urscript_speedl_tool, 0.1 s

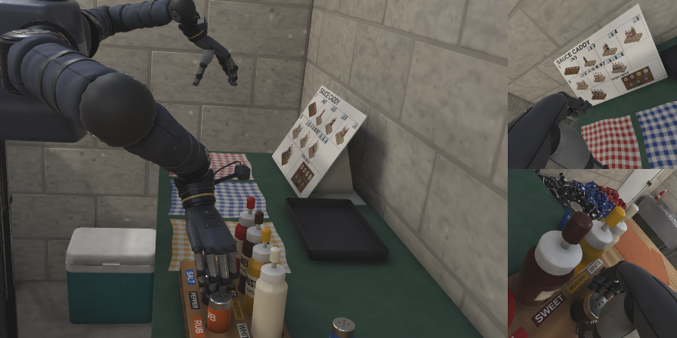R -22 524 885, 0 100 0, 50 0 -87, 51, tips 15 14 124, 21 79 126, 4 79 125, -13 79 122, -27 82 110. L -84 303 1611, 0 100 0, -89 0 -46, 96, tips 15 12 123, 21 -106 124, 4 -106 125, -13 -107 122, -28 -104 102. Base. Camera 605, 3 33 94, 100 -9 0

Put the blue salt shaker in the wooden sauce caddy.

speedl(in_tool([0.000, -0.004, -0.097, 0.00, 0.00, 0.00]), a=5) # right
rq_move(122) # right
set_thumb([0.000, 0.000, 0.000]) # right
set_index([0.000, 0.000, 0.000]) # right
set_middle([0.000, 0.000, 0.000]) # right
set_ring([0.000, 0.000, 0.000]) # right
set_little([0.000, 0.000, 0.000]) # right
speedl(in_tool([0.000, 0.000, 0.000, 0.00, 0.00, 0.00]), a=5) # left
rq_move(0) # left
set_thumb([0.000, 0.000, 0.000]) # left
set_index([0.000, 0.000, 0.000]) # left
set_middle([0.000, 0.000, 0.000]) # left
set_ring([0.000, 0.000, 0.000]) # left
set_little([0.000, 0.000, 0.000]) # left
set_base([0.000, 0.000, 0.00])
